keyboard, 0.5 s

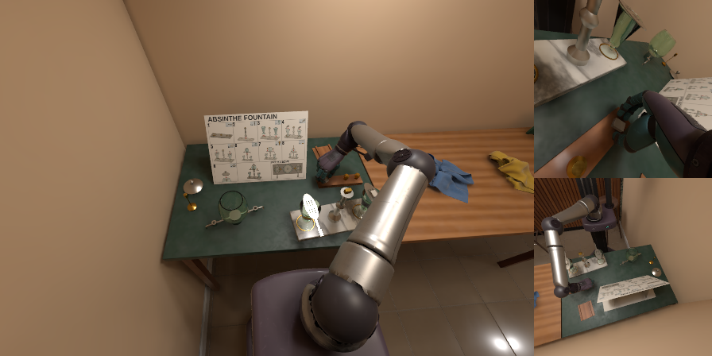R 262 759 581, 0 100 0, -86 1 -51, 30, tips 15 24 124, 24 70 126, 6 69 126, -10 41 66, -21 39 59. Base. Camera 795, 0 79 61, 100 0 0

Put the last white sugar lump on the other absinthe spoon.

> f2 x9 thumb 0 4 0 index 0 -7 0 middle 0 -5 0
